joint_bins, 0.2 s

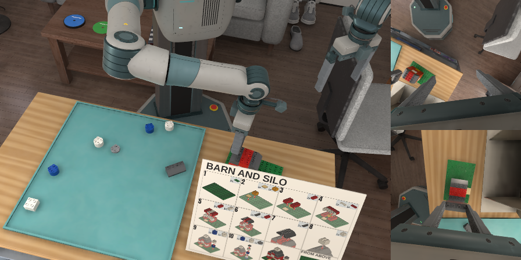R joints 103 13 -102 90 -77 82 21, 607 10 144, -1 -1 -100, 81 -59 0, 63. L joints 114 55 -93 106 108 -102 61, 549 331 287, 0 0 -100, -15 99 0, 128. Torso joints 615. Base. Camera 1213 -349 1064, -58 20 -79, 26 96 6

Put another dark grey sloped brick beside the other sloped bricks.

123 125 126 123 124 125 127 105 128 128 128 128 128 128 128 255 128 128 128 128
